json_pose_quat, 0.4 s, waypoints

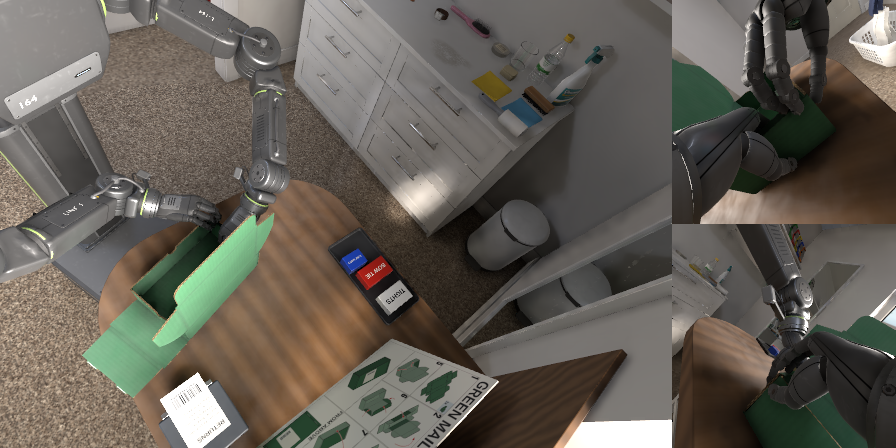R 450 35 67, 52 33 -79, 66 44 61, 23, tips 14 23 103, 18 56 105, 4 62 103, -11 53 102, -24 55 92. L 513 35 22, 0 -12 -99, 1 99 -12, 10, tips 12 -28 104, 17 -51 105, 3 -51 105, -11 -51 102, -24 -52 92. Base. Camera 797 -266 888, -11 51 -86, 82 54 22
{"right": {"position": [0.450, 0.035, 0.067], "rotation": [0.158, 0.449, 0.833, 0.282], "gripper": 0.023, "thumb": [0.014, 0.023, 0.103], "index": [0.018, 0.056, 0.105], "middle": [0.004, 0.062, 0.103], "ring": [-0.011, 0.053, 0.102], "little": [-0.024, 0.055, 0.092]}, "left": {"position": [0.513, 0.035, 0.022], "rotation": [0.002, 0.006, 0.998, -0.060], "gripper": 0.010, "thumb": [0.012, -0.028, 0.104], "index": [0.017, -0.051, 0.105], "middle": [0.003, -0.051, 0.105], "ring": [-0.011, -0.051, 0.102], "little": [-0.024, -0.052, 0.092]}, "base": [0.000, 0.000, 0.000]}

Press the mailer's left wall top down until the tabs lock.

{"right": {"position": [0.455, 0.033, 0.057], "rotation": [0.149, 0.455, 0.834, 0.274], "gripper": 0.008, "thumb": [0.013, 0.025, 0.103], "middle": [0.003, 0.055, 0.105], "little": [-0.023, 0.056, 0.092]}, "left": {"position": [0.515, 0.036, 0.022], "rotation": [0.001, 0.005, 0.998, -0.060], "gripper": 0.023, "thumb": [0.013, -0.022, 0.104], "index": [0.017, -0.057, 0.105], "middle": [0.003, -0.057, 0.105], "ring": [-0.011, -0.058, 0.102], "little": [-0.023, -0.060, 0.091]}}
